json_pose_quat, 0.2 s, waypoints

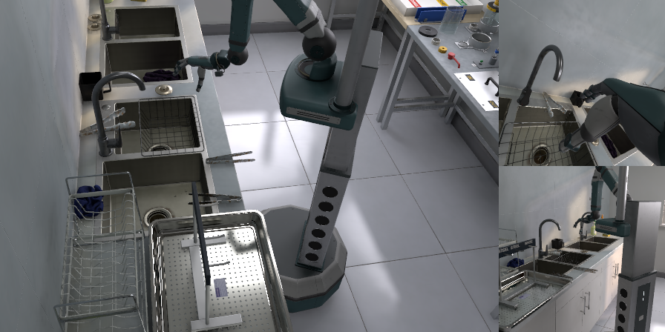R 528 28 291, 40 16 -90, 91 -20 37, 92, tips 15 -6 124, 24 101 125, 6 101 125. Base. Camera -24 1459 1376, 14 -69 -71, -96 -26 7
{"arm": {"position": [0.528, 0.028, 0.291], "rotation": [0.069, 0.746, 0.629, 0.209], "gripper": 0.092, "thumb": [0.015, -0.006, 0.124], "index": [0.024, 0.101, 0.125], "middle": [0.006, 0.101, 0.125]}, "base": [0.000, 0.000, 0.000]}

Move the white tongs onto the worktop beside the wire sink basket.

{"arm": {"position": [0.528, 0.028, 0.251], "rotation": [0.071, 0.745, 0.629, 0.207], "index": [0.024, 0.100, 0.125], "middle": [0.006, 0.100, 0.125]}, "base": [0.000, 0.000, -0.001]}
